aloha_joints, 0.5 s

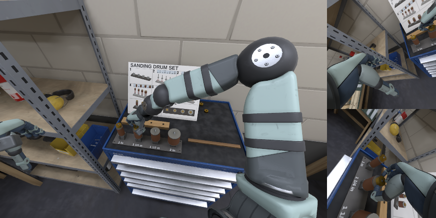R joints 142 20 39 114 24 -3 -33, 497 -59 102, 0 -1 -100, 82 57 -1, 19, tips 14 18 91, 14 61 92, 5 37 59, -8 34 53. L joints 168 45 60 126 73 -23 -12, 399 198 272, 1 -1 -100, -100 0 -1, 81, tips 13 10 103, 18 -89 104, 3 -89 105, -11 -90 102. Torso joints 770. Base. Camera 130 -33 549, 67 -29 -68, -39 -92 0
[2.941, 0.781, 1.045, 2.202, 1.277, -0.397, -0.218, 1.00, 0.013, 0.010, 0.103, 0.018, -0.089, 0.104, 0.003, -0.089, 0.105, -0.011, -0.090, 0.102, 2.473, 0.351, 0.686, 1.995, 0.412, -0.049, -0.571, 0.24, 0.014, 0.018, 0.091, 0.014, 0.061, 0.092, 0.005, 0.037, 0.059, -0.008, 0.034, 0.053, 0.770, 0.000, 0.000, 0.000]

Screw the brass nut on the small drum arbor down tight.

[2.942, 0.781, 1.045, 2.203, 1.278, -0.397, -0.218, 1.00, 0.013, 0.010, 0.103, 0.018, -0.089, 0.104, 0.003, -0.089, 0.105, -0.011, -0.090, 0.102, 2.300, 0.354, 0.589, 1.599, 0.013, -0.805, -1.475, 0.24, 0.014, 0.017, 0.091, 0.014, 0.061, 0.092, 0.005, 0.037, 0.062, -0.009, 0.034, 0.055, 0.770, 0.000, 0.000, 0.000]
